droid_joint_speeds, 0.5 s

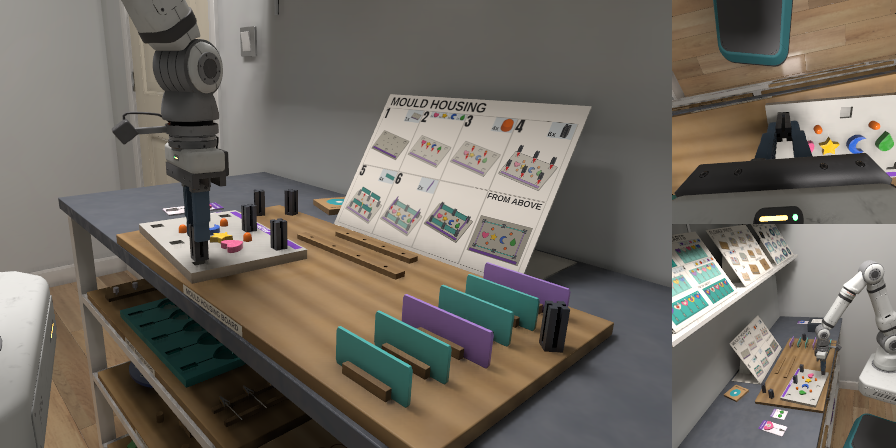R joints -35 14 133 0 33 25, 360 212 85, 0 0 -100, -17 99 0, 19. Torso joints 449. Camera 241 -497 305, 41 86 -29, 90 -43 2

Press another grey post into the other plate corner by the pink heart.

[0.00, 0.03, 0.01, 0.00, -0.04, 0.00, 1.00, 0.000]
